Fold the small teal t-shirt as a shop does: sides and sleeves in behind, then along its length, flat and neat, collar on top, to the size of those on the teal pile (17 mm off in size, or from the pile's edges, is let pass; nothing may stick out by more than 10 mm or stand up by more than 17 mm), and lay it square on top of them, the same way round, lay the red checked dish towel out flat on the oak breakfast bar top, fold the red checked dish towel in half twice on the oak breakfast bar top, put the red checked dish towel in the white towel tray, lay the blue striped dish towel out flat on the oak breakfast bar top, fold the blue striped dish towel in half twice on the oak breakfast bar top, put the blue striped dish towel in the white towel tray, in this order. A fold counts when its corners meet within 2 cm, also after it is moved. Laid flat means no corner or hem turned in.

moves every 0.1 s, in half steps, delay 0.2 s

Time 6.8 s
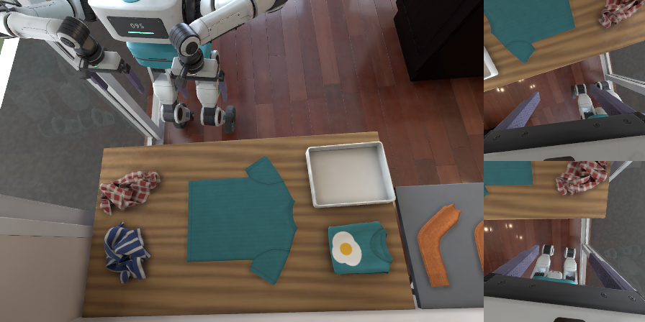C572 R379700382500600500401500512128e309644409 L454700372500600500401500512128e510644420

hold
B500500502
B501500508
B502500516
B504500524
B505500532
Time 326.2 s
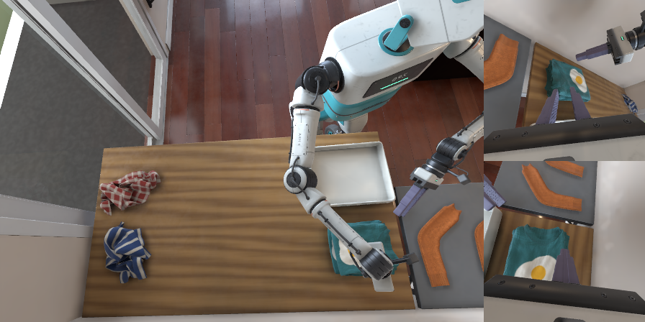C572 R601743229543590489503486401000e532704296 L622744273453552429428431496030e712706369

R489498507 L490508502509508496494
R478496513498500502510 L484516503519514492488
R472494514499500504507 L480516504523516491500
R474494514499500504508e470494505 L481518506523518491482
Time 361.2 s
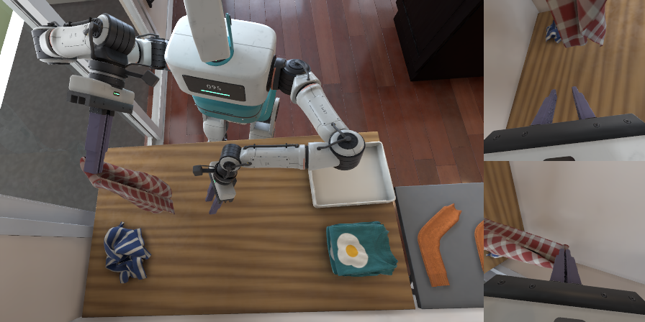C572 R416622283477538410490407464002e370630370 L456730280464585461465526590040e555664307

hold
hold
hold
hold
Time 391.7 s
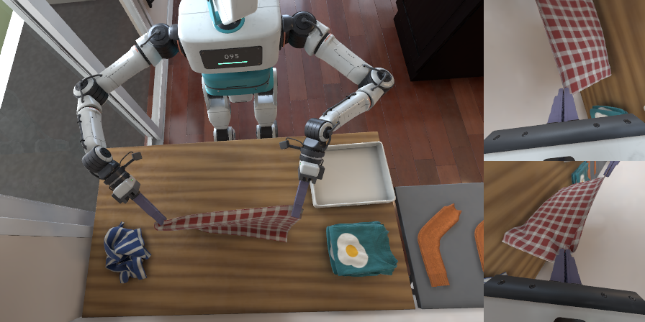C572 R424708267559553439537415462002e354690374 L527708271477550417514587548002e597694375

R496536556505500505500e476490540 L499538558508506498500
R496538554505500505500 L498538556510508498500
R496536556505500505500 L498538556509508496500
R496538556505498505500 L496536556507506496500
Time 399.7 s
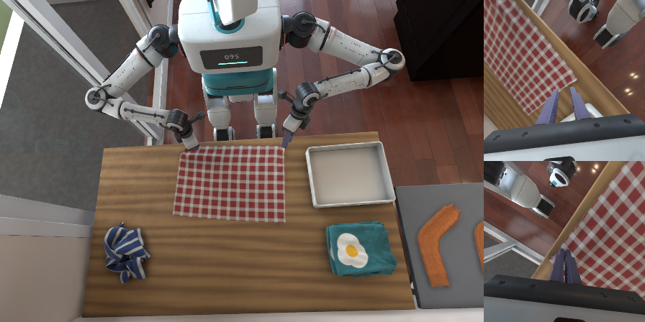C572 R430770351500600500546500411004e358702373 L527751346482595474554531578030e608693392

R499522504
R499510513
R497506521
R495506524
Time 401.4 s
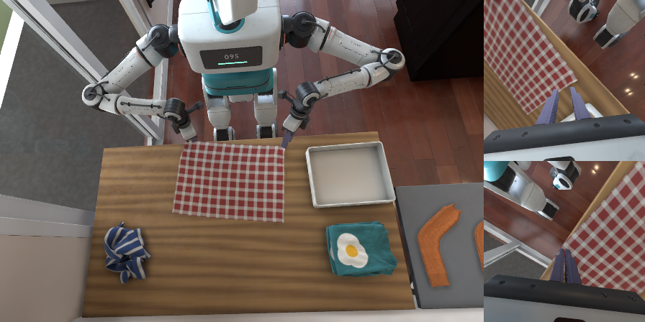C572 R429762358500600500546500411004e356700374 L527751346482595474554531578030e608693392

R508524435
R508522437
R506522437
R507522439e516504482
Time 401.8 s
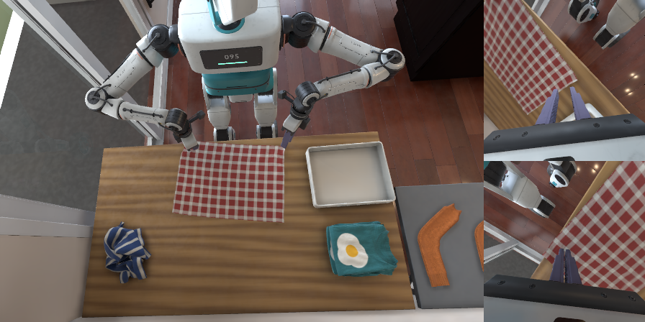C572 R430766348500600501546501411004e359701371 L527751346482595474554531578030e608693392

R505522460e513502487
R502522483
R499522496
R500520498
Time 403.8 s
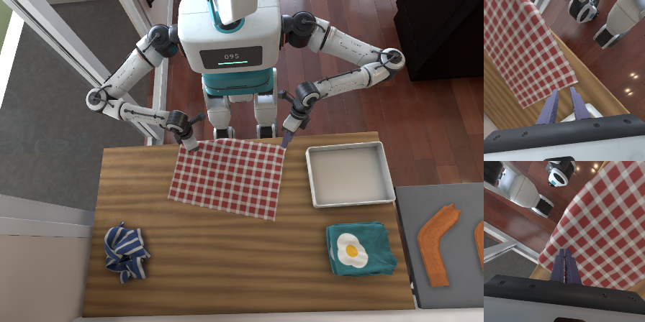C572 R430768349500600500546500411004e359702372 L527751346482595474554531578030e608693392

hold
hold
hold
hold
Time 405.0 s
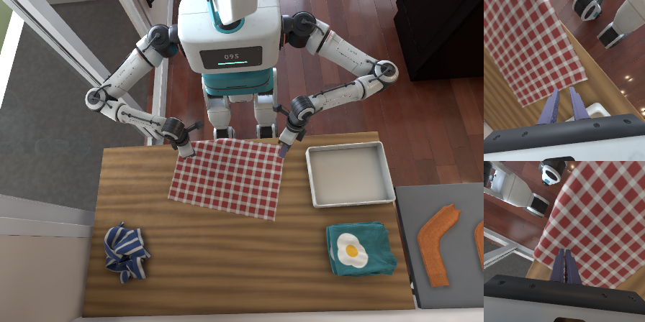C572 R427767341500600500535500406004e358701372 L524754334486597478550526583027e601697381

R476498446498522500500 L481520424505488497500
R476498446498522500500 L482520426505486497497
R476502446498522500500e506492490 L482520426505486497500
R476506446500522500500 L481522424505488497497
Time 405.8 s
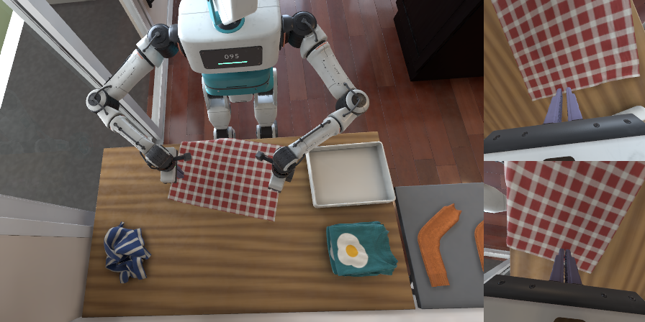C572 R415768317500600501502501400004e361700368 L515764301494599488533514593011e576701359

R478508448498520500500 L483520424505488497500
R479508451498520500500 L482520430503488497500
R487512468500514500500 L488520456502492498500
R495518489 L496520482
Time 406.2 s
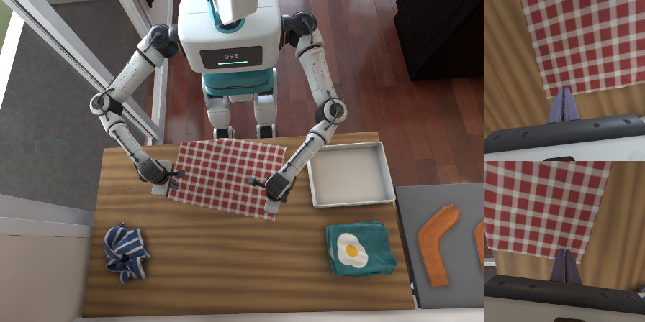C572 R410769305500600500486500401004e365701365 L511768285498600493524507597004e557700351

R500522500 L503522495
R500524500 L504522499
R506516490498496500500 L508514500498498500500
R516506478498494500500 L516506500498494500500
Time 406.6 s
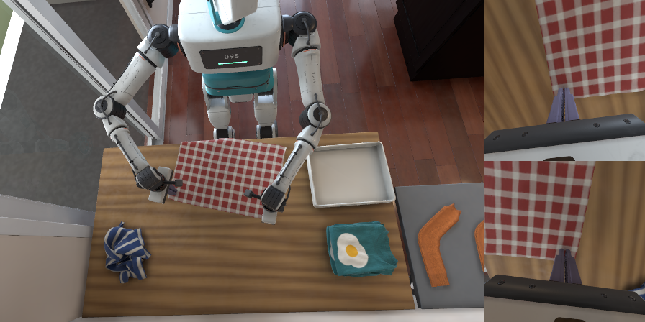C572 R408774301500600501480501402004e367703363 L510774279499600494520506598004e547701349

R521506473500492500500 L522504499500492500500
R523506472500492500500 L525504501500492500500
R522506470500492500500 L527504500500492500500
R522506470500492500500 L525504501502492500500e515494503
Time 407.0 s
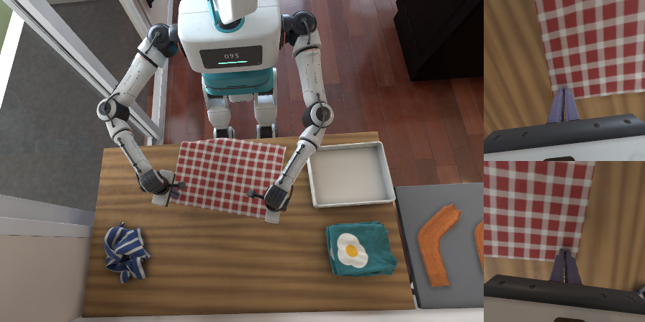C572 R411774297500600500483500401003e371703360 L512774279499600493517507598004e549702349

R522506470500492500500 L525504501502492500500
R522506470500492500500 L525504501500492500500
R524506470500492500500 L525504501500492500500
R522506470500492500500 L527504500500490500500
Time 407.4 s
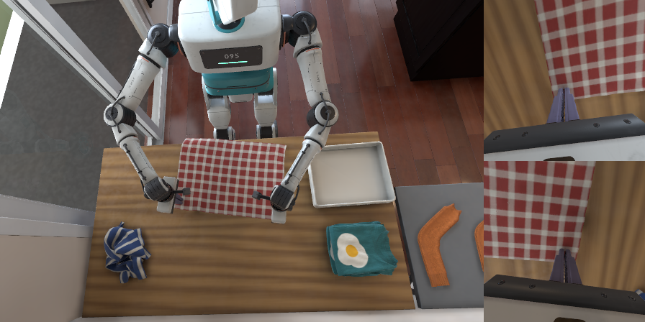C572 R415774291500600500489500401003e378703355 L518774279499600493511507599004e553701350

R522506470500490500500 L525504501500492500500
R522506470500490500500 L525504501500492500500
R522506470500492498500 L525504501502492500500
R522506470498492498500 L525504501502492500500
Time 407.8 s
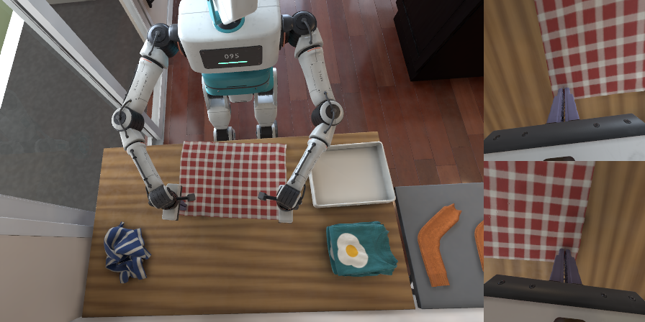C572 R420774284500600500496500400003e386703351 L523774280500600493504507600004e557702351

R522506470498492500500 L525504501500492500500
R523504472500492500513 L525502501500492500513
R516492478500494500500 L518490498502494500500
R506474488500498500526 L509474496504498499526
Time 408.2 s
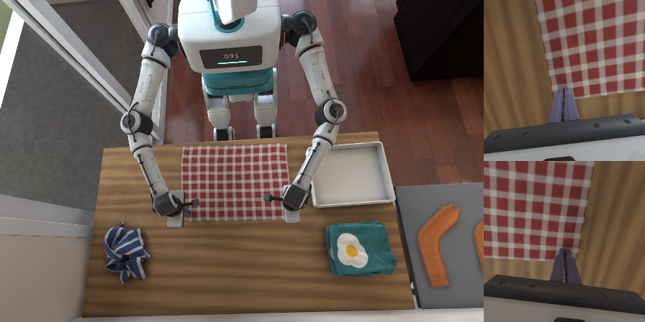C572 R425774277500600500502500400003e398701346 L529774280500600493497507600004e561702352

R499460494 L501460496504500499500
R499458496 L502460498504500499500
R500474498 L500474498
L500492500
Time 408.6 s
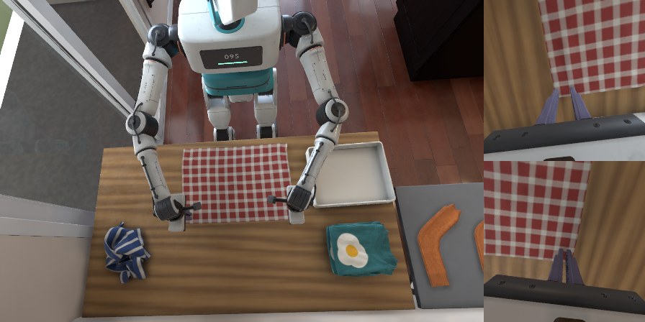C572 R426768275500600500504500400028e400698345 L531768279501600496496504600030e560698351

hold
hold
hold
hold
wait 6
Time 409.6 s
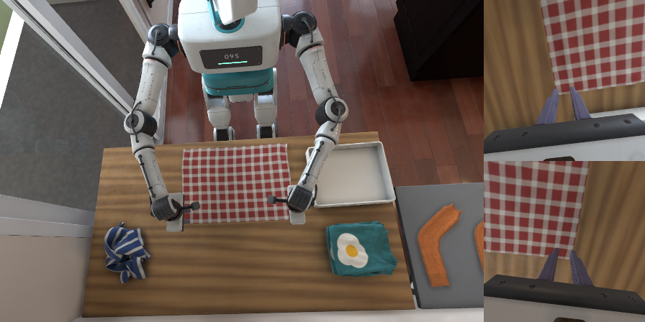C572 R426766275500600500504500400029e400697345 L531766279501600496496504600030e560698351

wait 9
R486522493 L503522493504500501500
R475544489 L504544489509500502500
R482540492 L501540494
R495522497 L500522498
R502512500 L502512500
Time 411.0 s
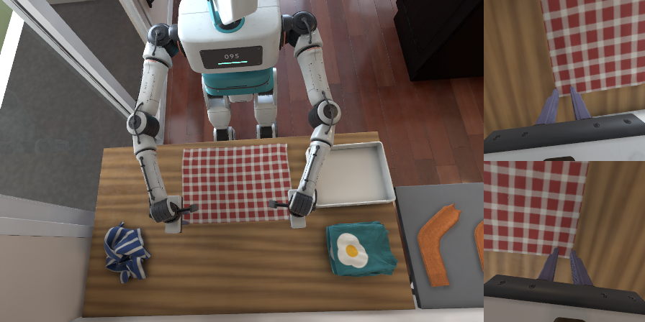C572 R423772273500600501504501400029e401699345 L531772278499600501496499600030e554699349

R500512500498500500494 L502512500500500498494
R500508502 L500508502
R499506504500500500490 L499506504500500500490
R499506506502500500490e492496500 L501506506500500500490
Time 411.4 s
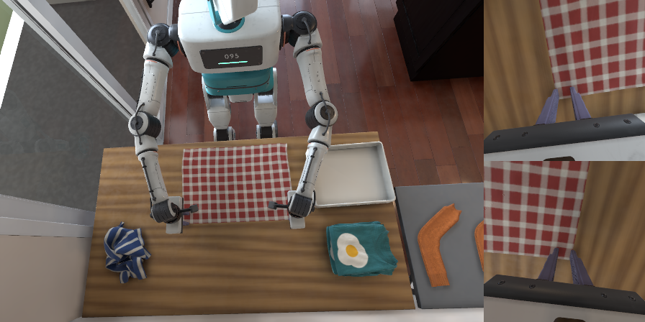C572 R423774273500600499504499400029e402700345 L531774278500600500496500600030e552700349

R499506506502500500490 L500504508500500500490
R499506506500500500490 L499506506502500500490
R499506506500500500497 L501506506502500500490
R497506507 L502504508500500500492
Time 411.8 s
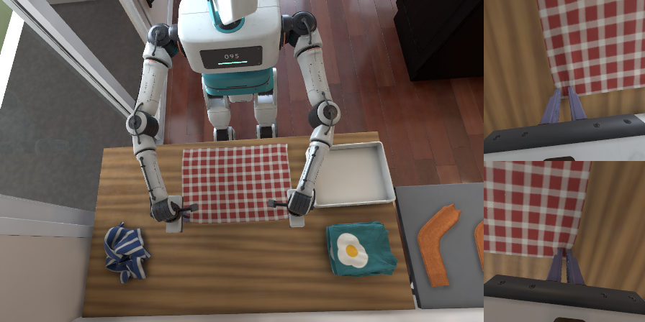C572 R423774274500600500504500400009e400700345 L531774279500600499496501600020e554701350

R498506509502500502495 L502506508500500502494
R498506509 L500506508502500502495
R499506506 L499506506502500500500
hold
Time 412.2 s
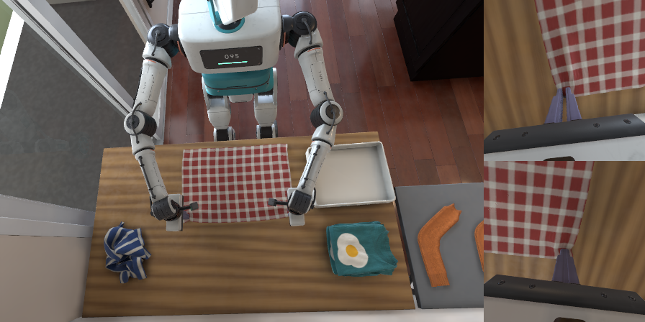C572 R423774275500600500504500400000e398700346 L531774280500600499496501600008e556701350

R499504506500500500500 L501504506
R499496513498500498500 L501494512498500500500e528494506
R498486519496500499500 L500484518494498499500
R498476521494500499500 L498476521492500500500
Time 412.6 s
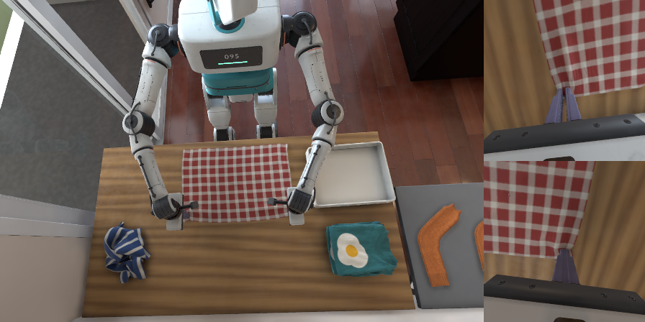C572 R423774276500600499504499400000e397700346 L531774281500600499496501600008e557701351

R499474523492500500500 L498474521494500499500
R498476521494500499500 L498474521494500501500
R498478519494500499500 L496476519494500501500
R501486512 L499488513
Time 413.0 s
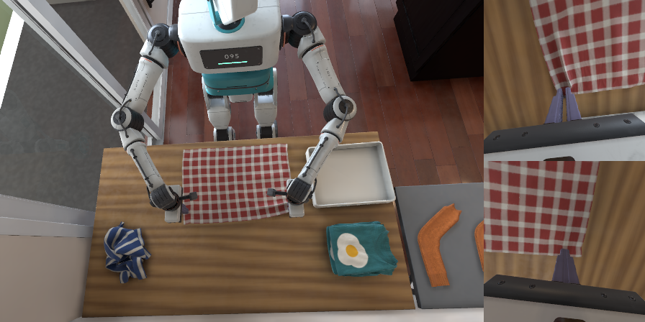C572 R423769281500600493504493400000e384700351 L531768286500600493496507600008e569700355

hold
hold
R500500500
hold
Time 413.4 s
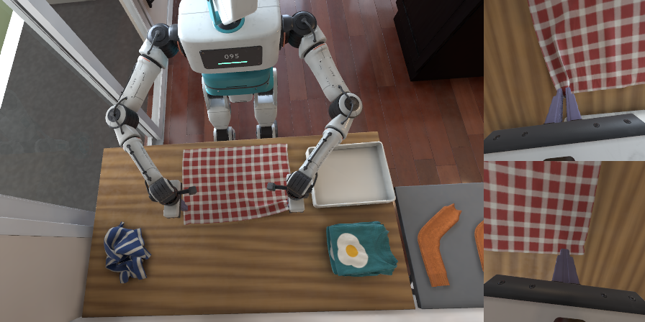C572 R423767283500600491504491401000e382699352 L530767287500600491496509600008e572700356

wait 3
R502502491502500500510
R504506483504500501518
R506508480506500501500
R506508480506500501521
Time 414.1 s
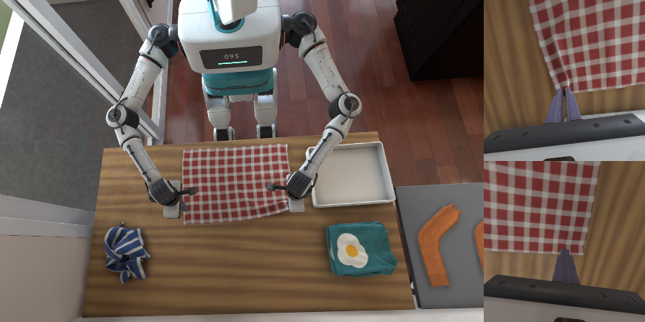C572 R423767282501600492504492400000e385699351 L530767287500600492496508600008e571700356

R506506480504500501500
R506506480504500501509
R506508480504500501500
R504510483504500501500
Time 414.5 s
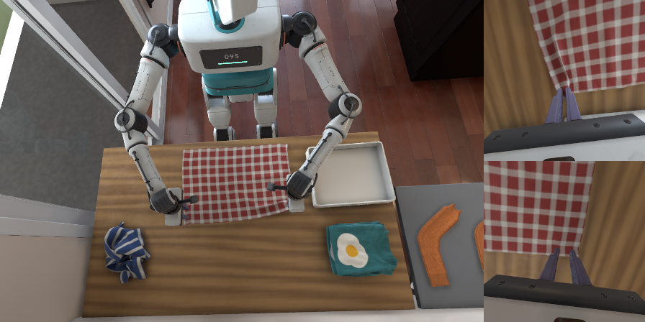C572 R424769278500600497504497400027e391699348 L530767287500600492496508600008e571700356

R502514489
R501518496500500500500
R500522500
R500522500500500500494
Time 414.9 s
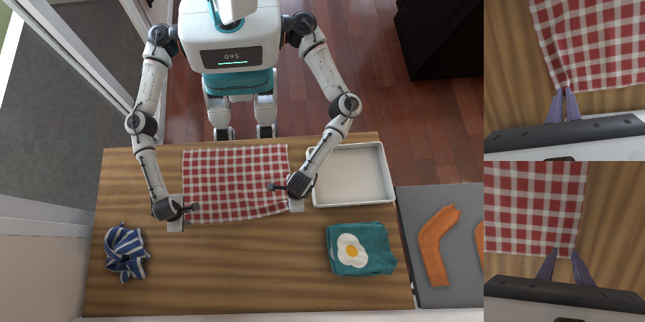C572 R425772274500600500504500400036e401699345 L530767287500600492496508600008e571700356

R500514502
R499506504500500500490
R499506504500500500490
R499506504500500500490
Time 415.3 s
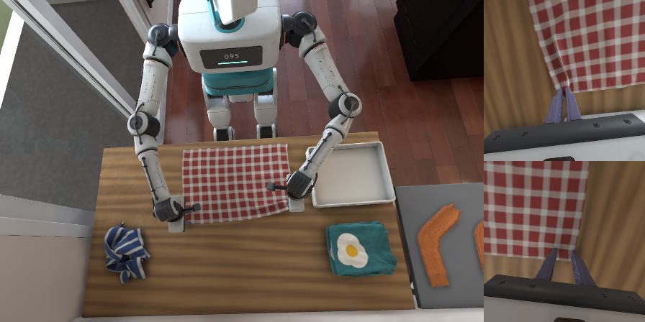C572 R425774274500600500504500400032e401700345 L530767287500600492496508600008e571700356

R499506506
R497506507502500500495
R497506507
R497506507500502500496
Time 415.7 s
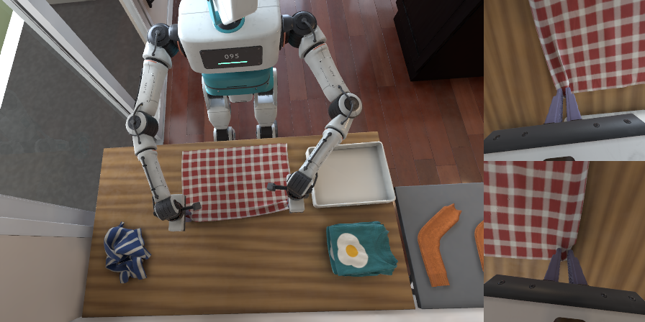C572 R425774275500600500504500400012e399700346 L530767287500600492496508600008e571700356

R498506509
R497506507502500500495
R497506507
R497506507
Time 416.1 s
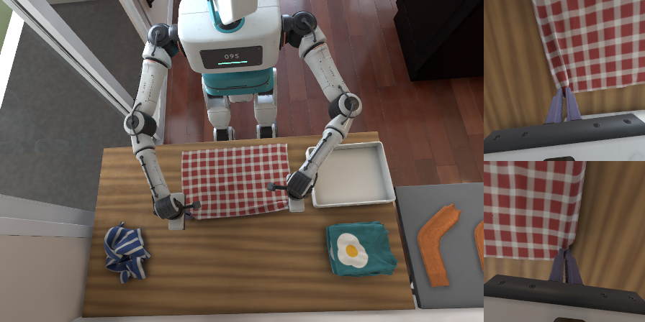C572 R425774276500600499504499400002e397701346 L530767287500600492496508600008e571700356

R497506507
R497504507500500500500
R498496511498500500500
R497484515494500501500
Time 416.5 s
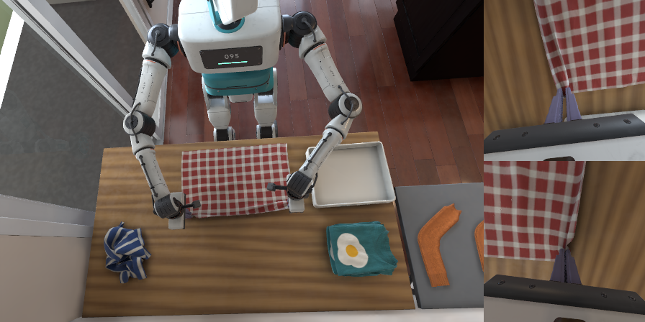C572 R425774277500600500504500400002e396701347 L530767287500600492496508600008e571700356

R496476517492500500500 L500498500
R498474519494500499500
R498474519494500499500
R497476515494500499500
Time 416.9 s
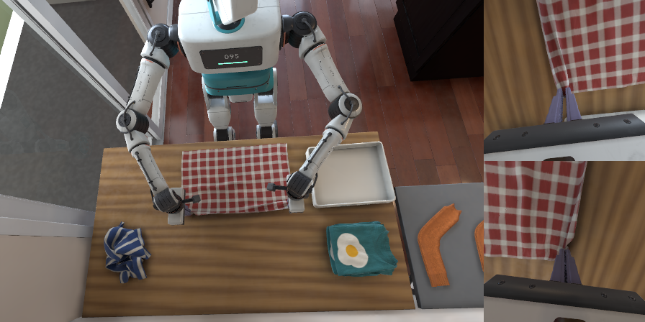C572 R424771280500600495504495400002e387701350 L530767287500600492496508600008e571700356

R498486509
hold
hold
hold
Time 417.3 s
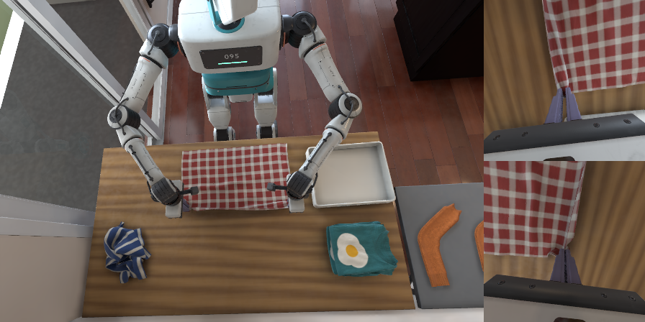C572 R424767283500600491504491400002e383700352 L530767287500600492496508600008e571700356

hold
hold
R500486516496500499500e474490512 L499488515496500499500
R497472533492500500500 L497474533491500498500
R497466540490500500500 L499468539489500498500
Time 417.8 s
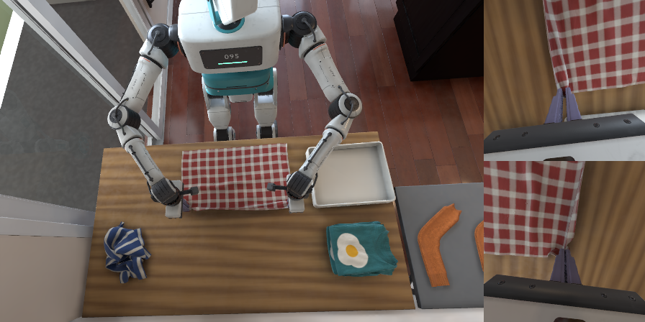C572 R424766283500600491504491400002e383700352 L530766288500600491496509600008e571700356

R496468538489500498500 L498472537490500500500
R496468538491500498500 L498472537490500500500
R496468538492500500500 L498470537492500500500
R498468537492500500500 L498470537492500500500
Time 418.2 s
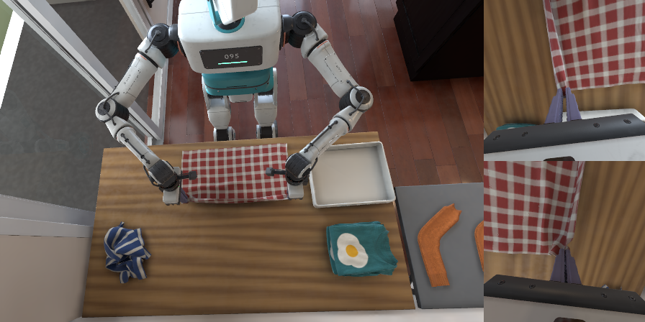C572 R424759292501598482504482402002e373698357 L530760296501598483496517598008e580698361

R496470538492500500500 L496472538492500500500
R495478542490498500500 L497480540490502500500
R496486546489496498500 L497490544490504500500
R496492548489496498500 L496494546490504500500
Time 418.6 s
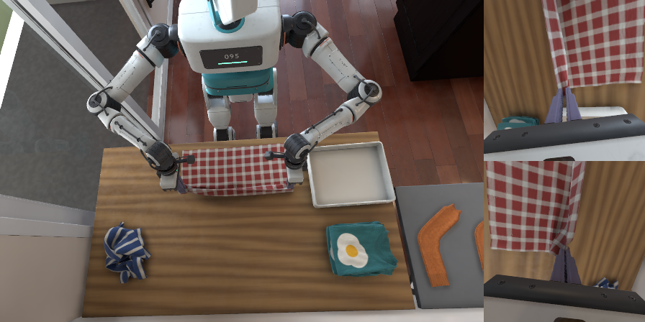C572 R423752300501597475504475403002e365696363 L529753304501597475496525597008e587697366

R494492548490496500500 L495494544490504500500
R494492548488496501500 L495494544490504500500
R495492544489496498500 L497494542489504498500
R498496527 L499496525
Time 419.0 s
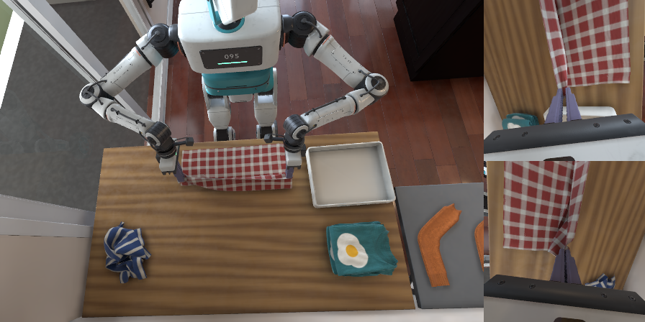C572 R422750311502594466507466406002e357695371 L528752314500594466499534594008e594697372

R500500508500498500500
hold
L500500500
hold
